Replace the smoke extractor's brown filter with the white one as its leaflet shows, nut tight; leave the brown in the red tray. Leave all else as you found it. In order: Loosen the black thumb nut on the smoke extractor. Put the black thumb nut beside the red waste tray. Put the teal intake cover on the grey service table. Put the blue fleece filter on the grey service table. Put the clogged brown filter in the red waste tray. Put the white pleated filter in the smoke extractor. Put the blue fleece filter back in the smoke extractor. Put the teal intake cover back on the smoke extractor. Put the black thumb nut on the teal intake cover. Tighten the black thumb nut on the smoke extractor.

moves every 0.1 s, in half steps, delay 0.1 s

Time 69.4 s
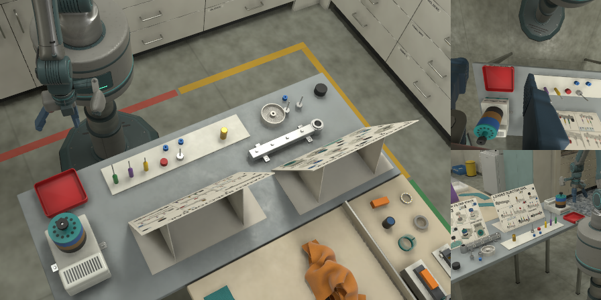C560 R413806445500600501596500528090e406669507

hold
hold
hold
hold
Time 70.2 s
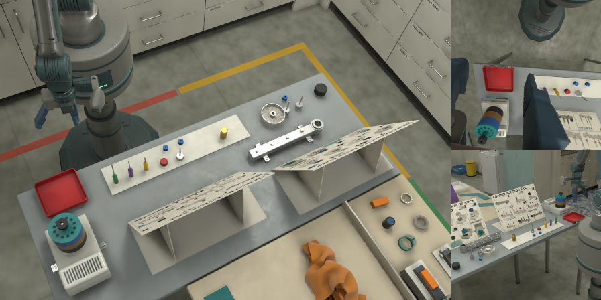C560 R413806446500600500596500528090e406669507

R501496502e500512510
Re499518516
Re498520518
Re498524521
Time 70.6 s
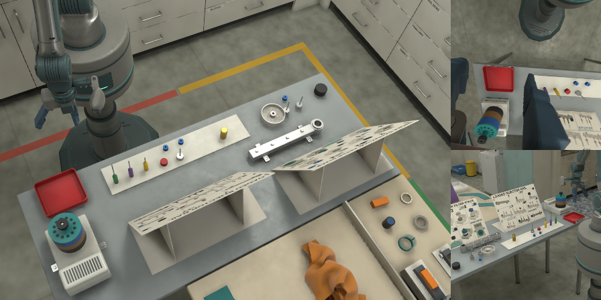C560 R413806446500600500596500528090e406671509

Re497528524
Re498532526
Re497534527
Re498534526
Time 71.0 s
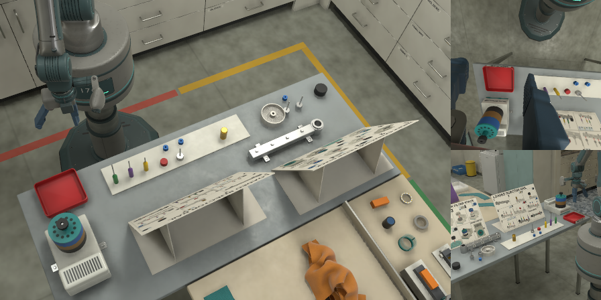C560 R413806446500600500596500528090e405676515

Re497534524
Re498536521
Re498536521
Re498536521
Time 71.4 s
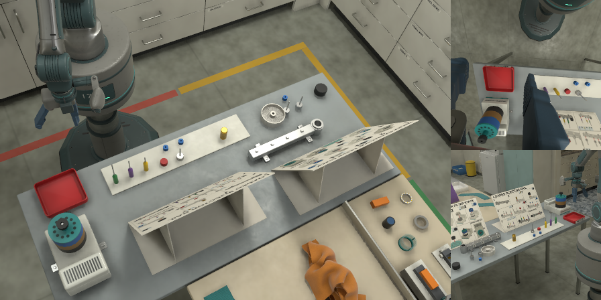C560 R413806446500600500596500528090e405684521

Re498536518
Re498532514
Re500526510
R498500501e499520506
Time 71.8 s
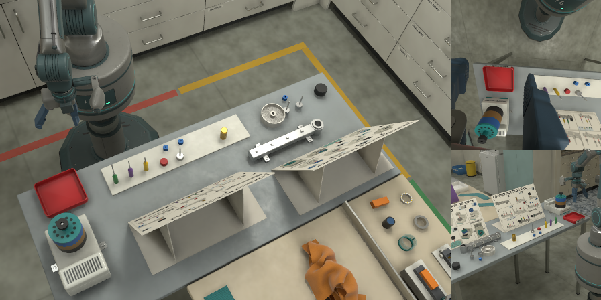C560 R413806446500600500596500528090e404691526

Re500516503
hold
hold
R501498502
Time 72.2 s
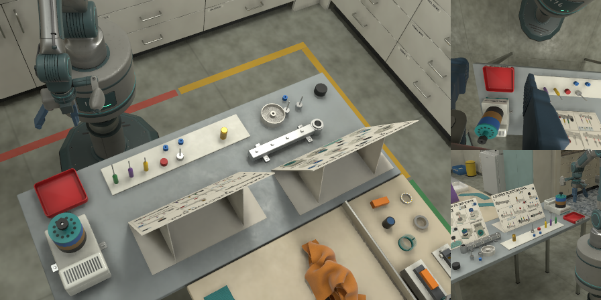C560 R413806446500600500596500528090e404694528

hold
hold
R499498498499504498460
R500496478494524495460
R500494451490548490460
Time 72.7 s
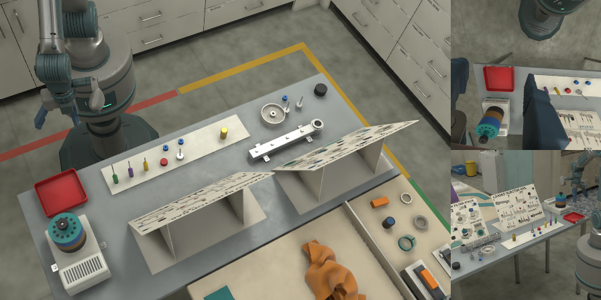C560 R413806445501600500597499525084e404694527

R499492425484572484469
R498490406479590480500
R498488399476598480500
R498488399475600478500
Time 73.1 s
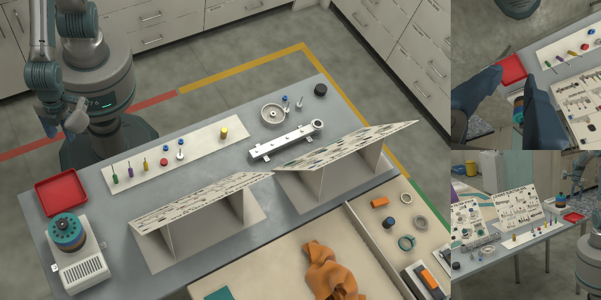C560 R413804428509598485594487469043e403695522

R495490399475600478500
R495490399478600479500
R494492401487598482500
R495494406501598484500
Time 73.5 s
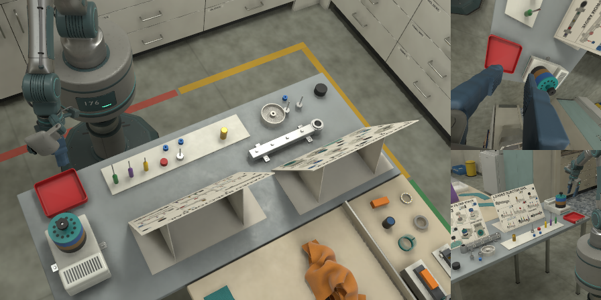C560 R411803406505594465546467417043e404697513

R496496407513598484500
R495498406519598485500
R495498409522600482500
R494500411522600482500
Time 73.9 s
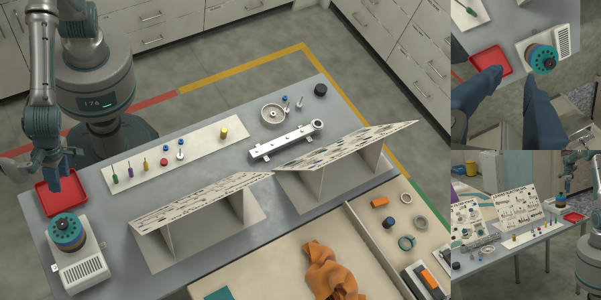C560 R410802385494597478475477406043e406707492

R495502420520590483500
R498502431519580485500
R500508444515566487500
R501526463510542493500
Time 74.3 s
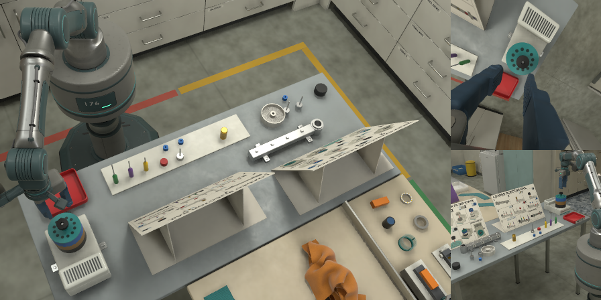C560 R410803368498600497420496440043e406727467

R500534483505522497500
R502518496
R501502502
hold
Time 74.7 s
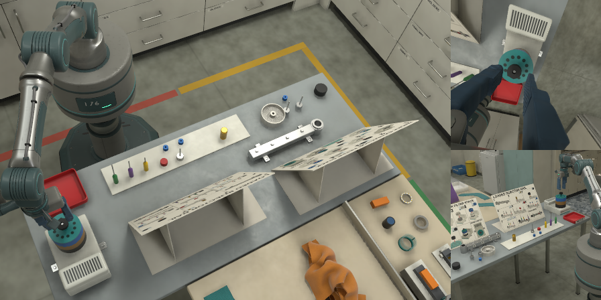C560 R410808364500600501412500452043e406739458

hold
hold
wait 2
R502494506
hold
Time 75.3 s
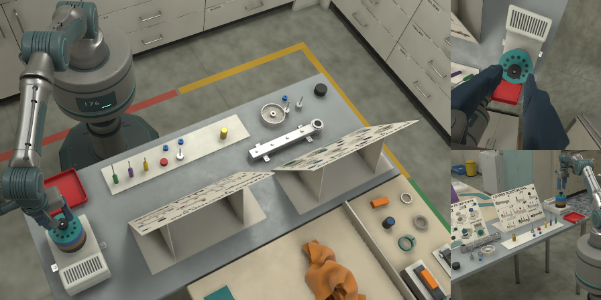C560 R410808364500600500412500452043e406739458

R503496505
hold
hold
R501498504
R506512508
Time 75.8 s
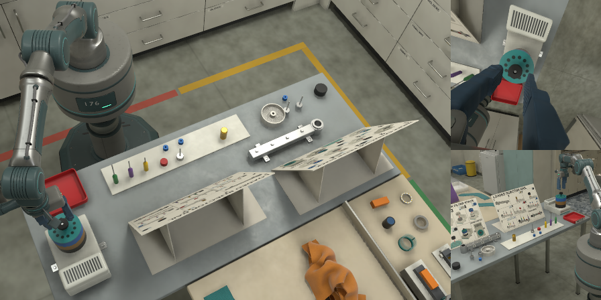C560 R410808364500600500412500452043e406738459

R511530512
R510540510
R506538508
R505530507
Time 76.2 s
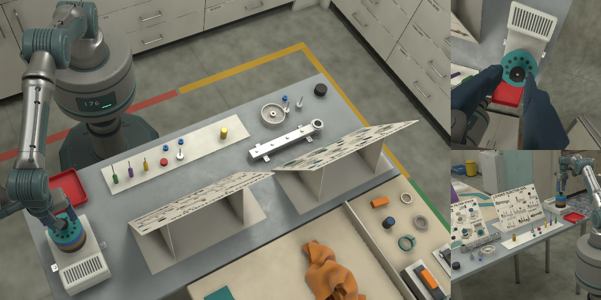C560 R411814365500600500412500452043e406737459

R506518505
R506508505
hold
hold
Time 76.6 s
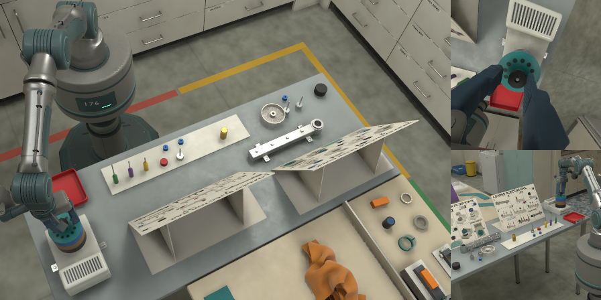C560 R412819366500600500412500452043e407737459

R505498504500500500460
R505498504500500500460
R505498504500500500460
R505498504500500500467
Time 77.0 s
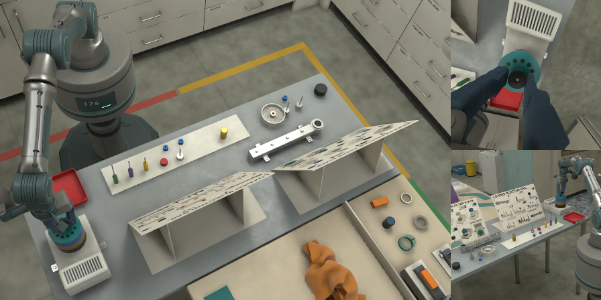C560 R412819366500600500412500452031e407737459

hold
hold
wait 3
R509498499502450499500
R514498495502400499500
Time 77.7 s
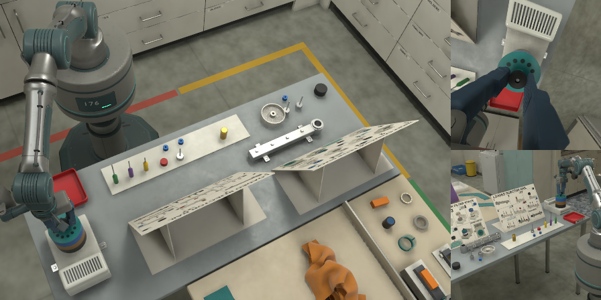C560 R412819365499600500414499449030e407737459

R517496496500380497500
R519496499499380498500
R521496502499380498500
R522496507502380499500
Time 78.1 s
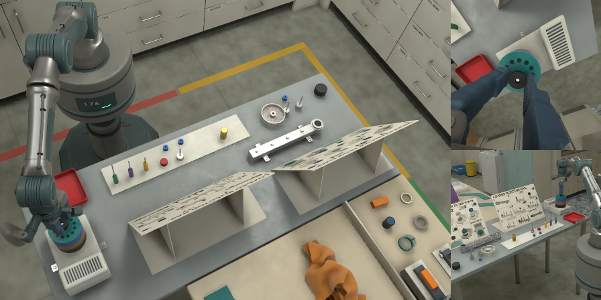C560 R414819363499600500484500401030e408740458

R520496511502380499500
R519496513502378499500
R517496517502378499500
R514496520502380499500
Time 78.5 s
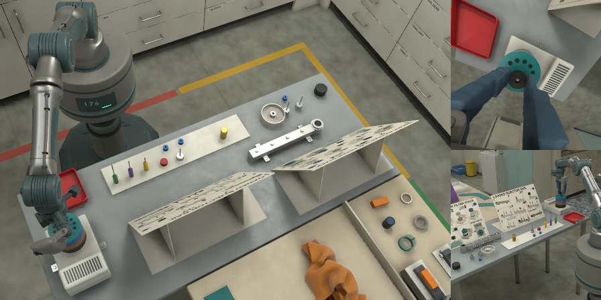C560 R418819364500600499568500427030e409739458

R510494522502380499500
R507494524501380502500
R502494523501380502500
R499494523503380500500
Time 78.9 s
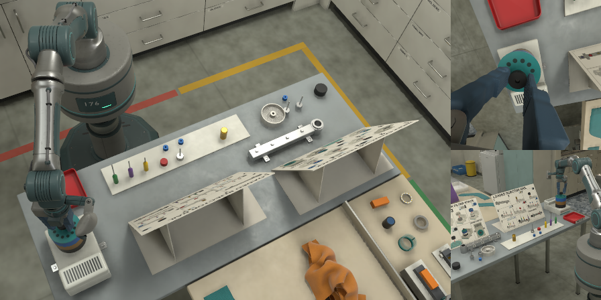C560 R419819367500600499600500507030e410735461

R495494521503380500500
R492494520501380502500
R490494517501380502500
R488494514500380503500
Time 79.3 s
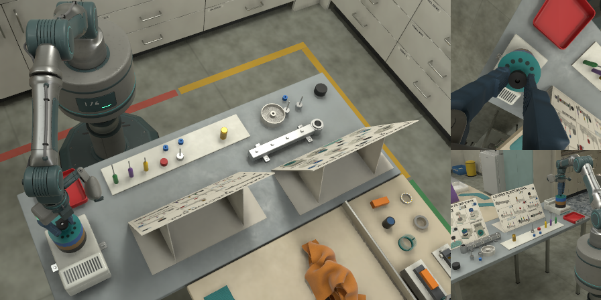C560 R418819370501600499557500582030e409732463

R484492509500380503500
R485492506500380503500
R486492500500380503500
R486492498498380504500
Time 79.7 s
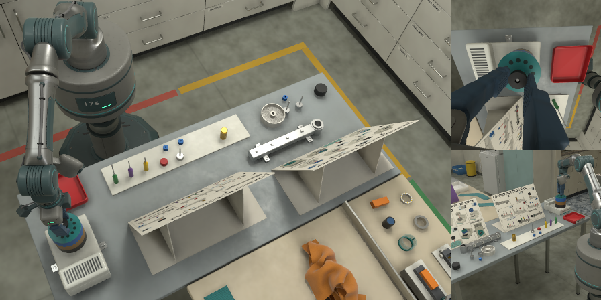C560 R415819371501600501472500596030e408732463

R488492494497380502500
R493492493498388501500
R497492495498430501500
R500492500498474501500
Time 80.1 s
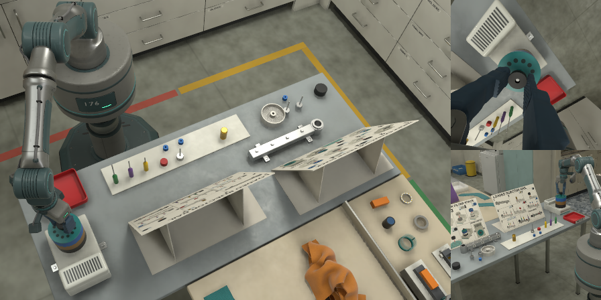C560 R412818369500600501410500543030e407734462

hold
R502492503
R502492503497500500512
hold
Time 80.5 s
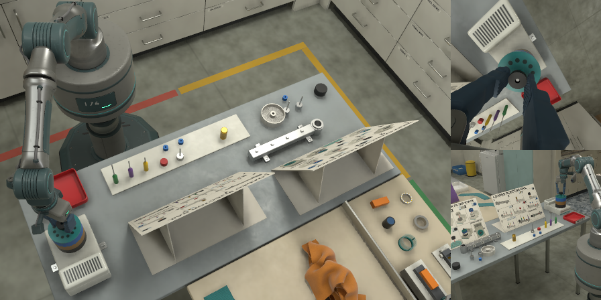C560 R412818369500600501408500539030e407734462

hold
hold
R503498505500510500500
R501500512500550500500
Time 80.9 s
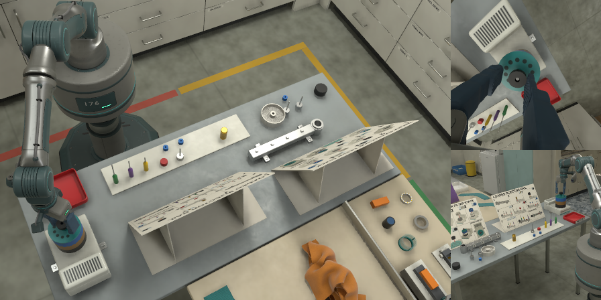C560 R412818369500600500408500540042e407733462

R502504520502594499500
R508502521502616499500
R516500516500620500500
R521498510500620500500
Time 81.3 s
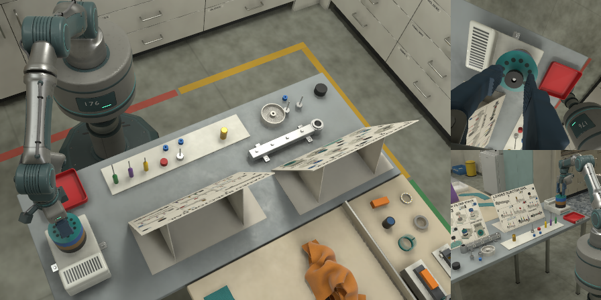C560 R413818372500600500455500589042e407731464

R523498506500620500500
R523498501499620498500
R521498495499618498500
R518496490499618498500
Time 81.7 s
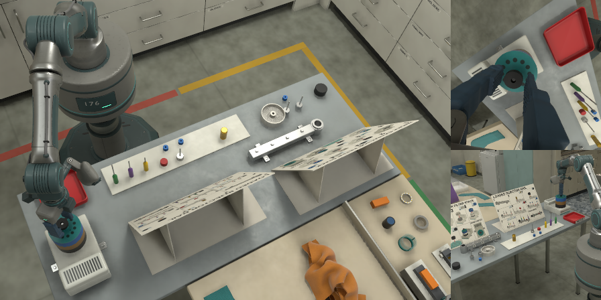C560 R418819372500600500542500591042e409731464

R516498489500620500500
R511498485500620500500
R507498483499618498500
R502498482497618500500
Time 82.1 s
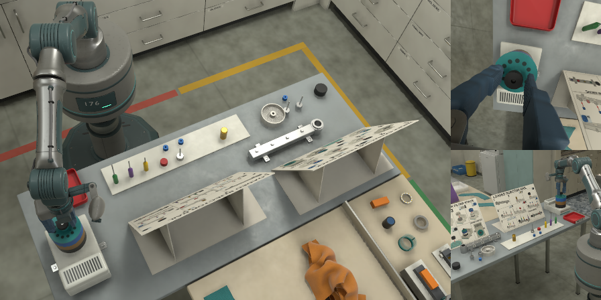C560 R420819369500600501597500525042e411734462

R497496482498620501500
R493496483500620500500
R489498484499618498500
R485498489497618500500
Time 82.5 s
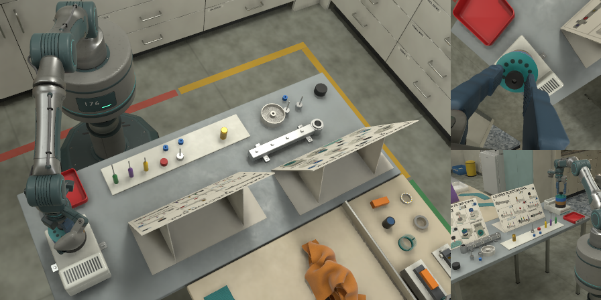C560 R419818364500600501580500440042e410740458

R483496493498620501500
R481496497500620500500
R480498499500618500500
R479498505501618502500
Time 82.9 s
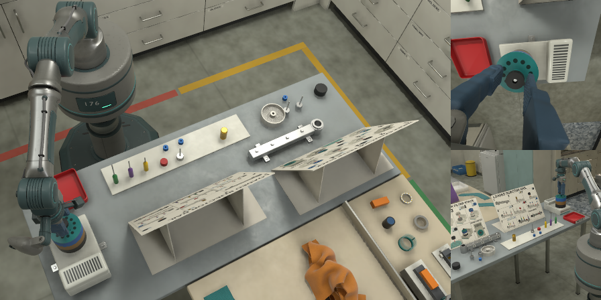C560 R415819362501600500503500400042e409742457

R481498511501620502500
R488498518500620500500
R494496523500610500460
R500494517501568502460
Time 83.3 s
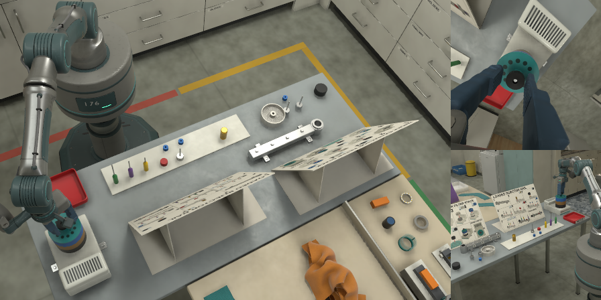C560 R412819364501600500424501435042e407739458

R500498507501524502460
R501498502500504500490
R503498500500492500490
R507496495500450500490
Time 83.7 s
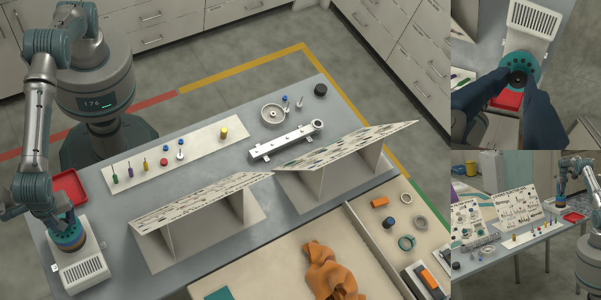C560 R412819366500600500412500452030e407737459

R513496494500404500500
R515496494499382498500
R518496497499380498500
R518496502499380498500
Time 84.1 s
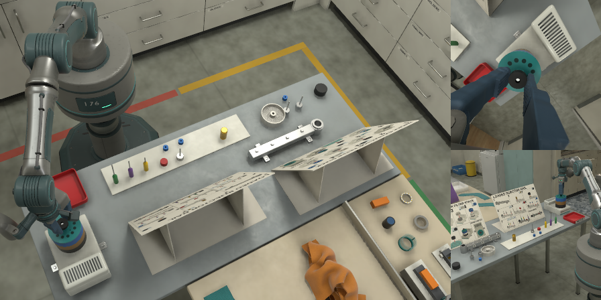C560 R414818364499600501463500407030e407740458

R521496505499380498500
R519496509499378498500
R519494513500378500500
R514494517500380500500
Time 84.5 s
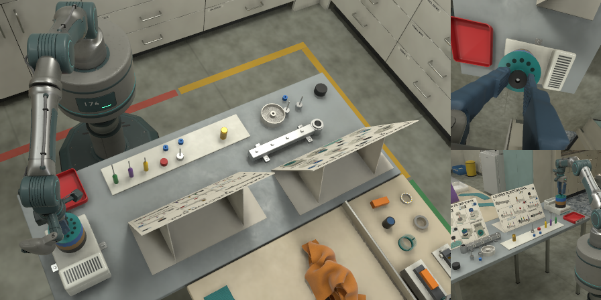C560 R417818364499600500550500413030e409740458

R514494520502380499500
R509494523502380499500
R506494523503380500500
R500494522501380502500
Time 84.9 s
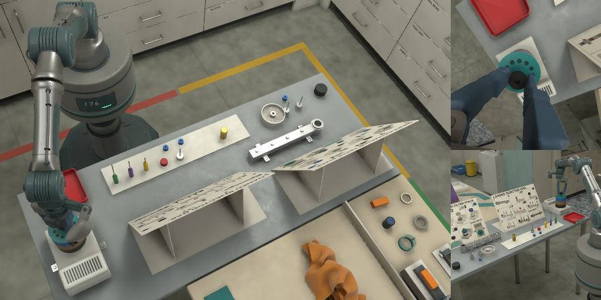C560 R419818367500600499599499485029e410736460

R499494520501380502500
R494494519501382502500
R493494517502380503500
R489492515502380503500
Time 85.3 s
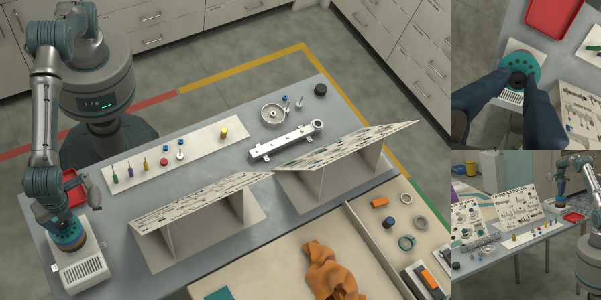C560 R418818370501600499574500568028e409733463

R486492512500380503500
R487492509500380503500
R486492505500380503500
R487492502500382503500
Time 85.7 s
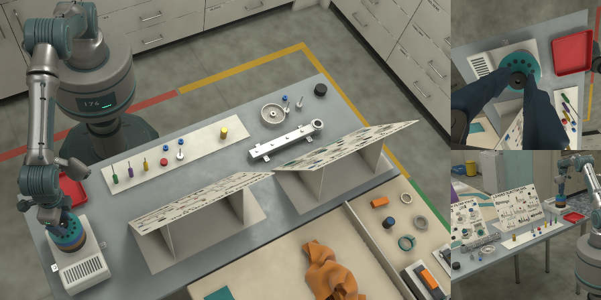C560 R415818371501600500493500600028e408732464

R487492499498380501500
R489492495498380501500
R491492494498388501500
R496492498498430501500
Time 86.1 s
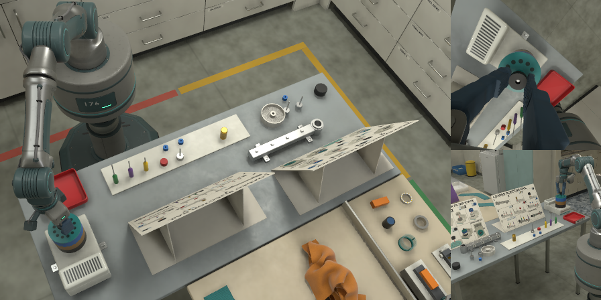C560 R412818369501600501418500558028e407733462

R500492503498474501500
hold
hold
R499492506498500501514
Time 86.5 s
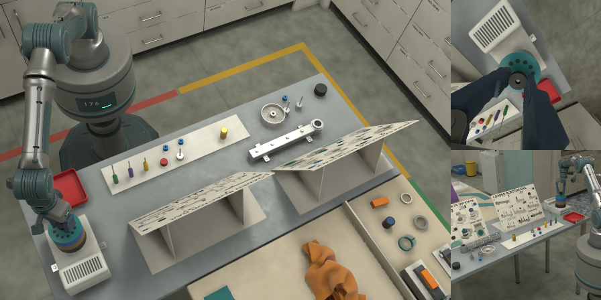C560 R412818369500600501408500539028e407734462

hold
R501492504
hold
R502500503500508500500
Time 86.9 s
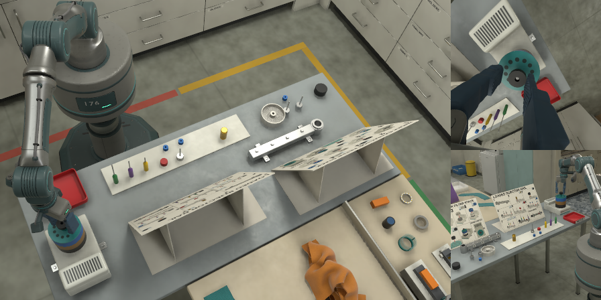C560 R412817369500600500408500539042e407733462

R501502512500550500500
R502502520500594500500
R508500521500616500500
R517498517499620498500
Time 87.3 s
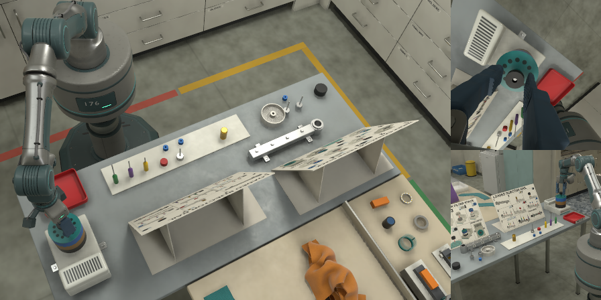C560 R412818371500600500436500577042e407732463

R522498511499620498500
R523496506500620500500
R523496498500618500500
R521498495500618500500
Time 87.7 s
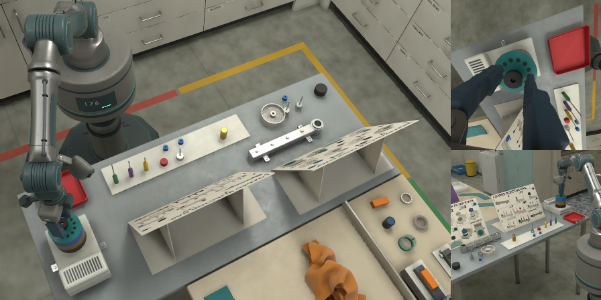C560 R416818373500600500520500598042e408730465

R519498492499620498500
R516498489499620498500
R511496485499620498500
R507496483499618498500
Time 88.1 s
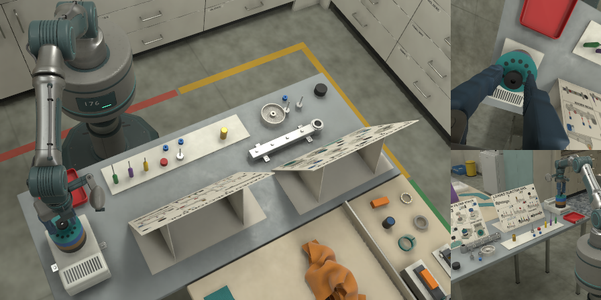C560 R420818370500600500589500545042e410733463

R502498482499618498500
R498498480500620500500
R492498481500620500500
R489498484498618501500
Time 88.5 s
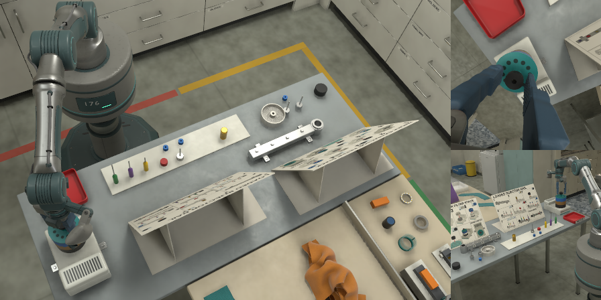C560 R420818365500600501591500459042e411738459

R485496489498618501500
R483496493498620501500
R481498497500620500500
R478498500500618500500
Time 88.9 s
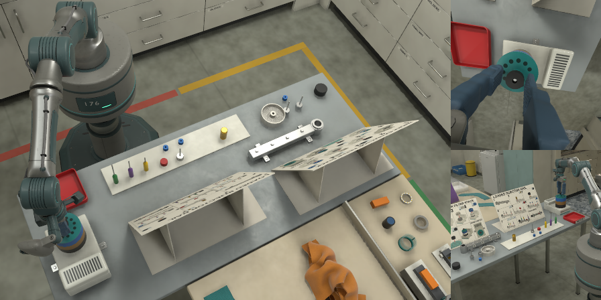C560 R417818362500600500525500403042e409742457

R480498507500618500500
R482496513500620503500
R488496518501620502500
R495496521500610500460
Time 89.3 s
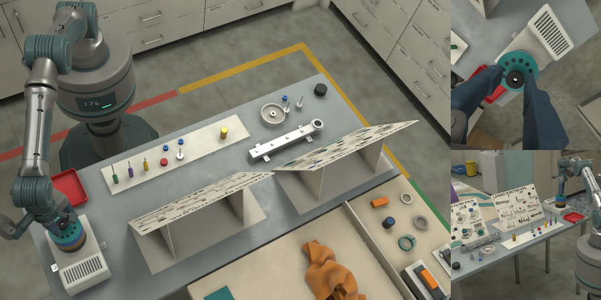C560 R412818363500600500440500420042e407740457

R499498516500568500460
R501498509500524500460
R500498503501504502470
R501498502501492502500
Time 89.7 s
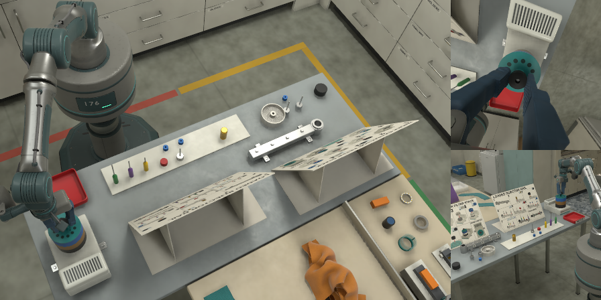C560 R412818366500600500412500452029e407737459

R506496498500450500500
R511496495500404500500
R514496495500384500500
R516496499499382498500
